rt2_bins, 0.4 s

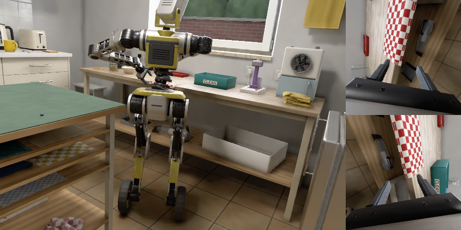R 398 11 811, 69 -35 -64, 56 -29 77, 70. L 478 165 812, 69 -36 -63, -56 29 -77, 71. Base. Camera -1514 -180 1121, 96 6 -28, 9 -99 8

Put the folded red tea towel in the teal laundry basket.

0 130 128 121 114 102 129 92 129 127 121 115 103 127 91 128 128 128
